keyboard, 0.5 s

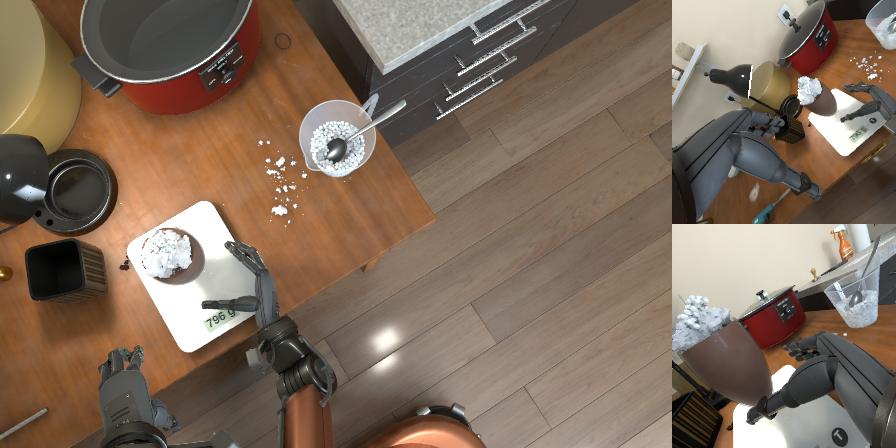R -175 938 97, -92 17 34, 35 0 94, 81, tips 13 -10 103, 17 88 105, 3 90 106, -10 90 102. L -212 739 -60, 0 100 0, 53 0 -85, 81, tips 13 10 103, 18 -89 104, 3 -89 105, -11 -90 102. Camera 1045, 1 98 19, 100 -1 0

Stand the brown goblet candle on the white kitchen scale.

R> d51 r47 s19
